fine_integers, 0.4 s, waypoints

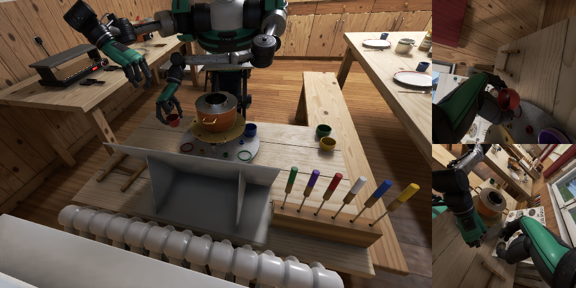R 575 -263 997, -1 -1 -100, 17 99 -1, 22, tips 15 28 124, 23 65 126, 6 65 125, -10 41 66, -22 39 59. L 519 -210 820, 30 27 -92, -67 74 0, 49, tips 15 -13 124, 24 -78 126, 7 -77 125, -10 -43 56, -22 -42 51. Base. Camera 1156 61 1261, -73 -12 -67, -9 99 -7
57521,-26336,99747,-2705,-31243,161,2185,1477,2825,12424,2317,6517,12569,631,6503,12484,-987,4067,6552,-2160,3902,5904,51880,-20991,82009,-9857,25670,2121,4911,1478,-1336,12430,2372,-7843,12564,659,-7652,12529,-1031,-4321,5632,-2182,-4152,5129,0,0,0

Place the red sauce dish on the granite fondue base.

57535,-26275,99750,-2708,-31239,158,2176,1471,2884,12461,2319,6512,12570,630,6518,12491,-988,4067,6562,-2076,3861,5986,58256,-16975,76944,-13548,24141,2755,3423,1578,-2236,12429,2353,-7447,12460,673,-7153,12429,-1041,-4342,5594,-2107,-4067,5207,-5,4,0
